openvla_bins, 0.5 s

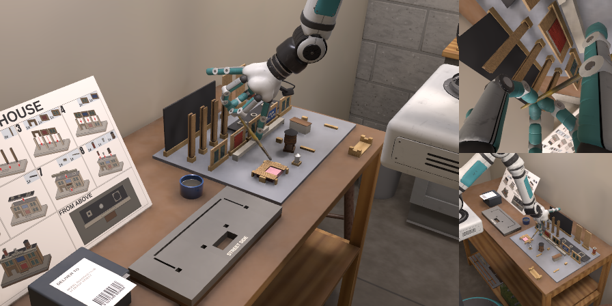R -2 -111 1317, -71 53 46, -36 29 -89, 3, tips 0 -8 132, 100 -32 140, 6 8 133, -6 8 133, -100 -33 140. Base. Camera 690, 4 -87 -49

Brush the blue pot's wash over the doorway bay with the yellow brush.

152 142 115 128 128 128 0 128 128 128 128 128 128 128 128 128 128 128 128 128 128 128 128 128 128
